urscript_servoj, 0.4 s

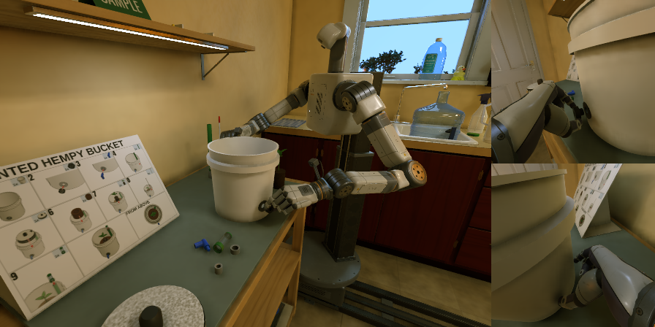R joints 58 -3 -69 59 66 -38 40, 588 244 73, -29 63 -73, 91 42 0, 55, tips 15 0 124, 15 94 126, 6 44 74, -10 40 66, -22 39 59. L joints -27 31 28 113 58 -24 11, 475 451 69, 64 -29 -71, -75 -44 -50, 13, tips 15 -28 124, 15 -67 125, 6 -44 63, -10 -42 56, -22 -42 51. Torso joints 704. Base. Camera 682 1088 456, -18 -92 -34, -98 19 1
servoj([1.0176, -0.0517, -1.2095, 1.0371, 1.1597, -0.6579, 0.6936]) # right
rq_move(110) # right
set_thumb([0.015, 0.000, 0.124]) # right
set_index([0.015, 0.094, 0.126]) # right
set_middle([0.006, 0.044, 0.074]) # right
set_ring([-0.010, 0.040, 0.066]) # right
set_little([-0.022, 0.039, 0.059]) # right
servoj([-0.4667, 0.5375, 0.4907, 1.9727, 1.0082, -0.4242, 0.1996]) # left
rq_move(221) # left
set_thumb([0.015, -0.028, 0.124]) # left
set_index([0.015, -0.067, 0.125]) # left
set_middle([0.006, -0.044, 0.063]) # left
set_ring([-0.010, -0.042, 0.056]) # left
set_little([-0.022, -0.042, 0.051]) # left
set_torso([0.704])
set_base([0.000, 0.000, 0.0000])

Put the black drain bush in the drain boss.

set_thumb([0.015, -0.001, 0.124]) # right
set_index([0.015, 0.095, 0.126]) # right
set_middle([0.006, 0.044, 0.075]) # right
set_ring([-0.010, 0.040, 0.067]) # right
set_little([-0.021, 0.038, 0.059]) # right
servoj([-0.4571, 0.5340, 0.4851, 1.9699, 0.9985, -0.4280, 0.2015]) # left
rq_move(255) # left
set_thumb([0.016, -0.043, 0.120]) # left
set_index([0.017, -0.051, 0.121]) # left
set_ring([-0.010, -0.042, 0.057]) # left
set_little([-0.021, -0.041, 0.052]) # left
set_base([0.000, 0.000, 0.0001])
